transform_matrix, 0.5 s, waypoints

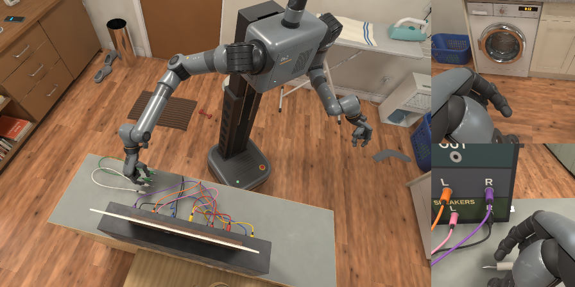R 99 -703 97, 40 30 -86, 36 -92 -15, 12, tips 17 27 123, 25 66 125, 6 44 75, -13 40 66. L 482 240 167, 48 -30 -82, -35 -93 14, 12, tips 17 -27 123, 25 -66 125, 6 -44 75, -13 -40 67. Base. Camera 594 -684 1076, -43 31 -85, 52 85 5
right matrix: 0.840 0.361 0.405 0.099 0.249 -0.920 0.304 -0.703 0.482 -0.154 -0.862 0.097; gripper: 0.012; thumb: 0.017 0.027 0.123; index: 0.025 0.066 0.125; middle: 0.006 0.044 0.075; ring: -0.013 0.040 0.066
left matrix: 0.808 -0.348 0.476 0.482 -0.219 -0.927 -0.305 0.240 0.547 0.142 -0.825 0.167; gripper: 0.012; thumb: 0.017 -0.027 0.123; index: 0.025 -0.066 0.125; middle: 0.006 -0.044 0.075; ring: -0.013 -0.040 0.067
base: 0.000 0.000 0.000

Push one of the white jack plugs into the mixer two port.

right matrix: 0.782 0.519 0.346 0.065 0.396 -0.842 0.367 -0.742 0.482 -0.150 -0.863 0.046; index: 0.025 0.067 0.124
left matrix: 0.808 -0.347 0.476 0.482 -0.219 -0.927 -0.304 0.239 0.547 0.141 -0.825 0.167; thumb: 0.017 -0.026 0.123; middle: 0.006 -0.044 0.074
